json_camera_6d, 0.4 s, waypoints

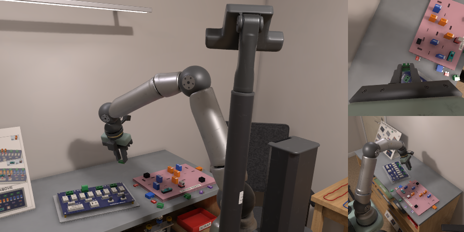R -211 171 1304, 11 81 57, 92 14 -38, 21. Base. Camera 625, 4 -97 -25
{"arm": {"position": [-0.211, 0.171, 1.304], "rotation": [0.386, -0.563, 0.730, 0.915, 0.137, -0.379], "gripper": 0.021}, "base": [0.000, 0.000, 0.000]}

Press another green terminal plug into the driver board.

{"arm": {"position": [-0.241, 0.165, 1.282], "rotation": [0.078, -0.187, 0.979, 0.996, 0.060, -0.067], "gripper": 0.000}, "base": [0.000, 0.000, 0.000]}
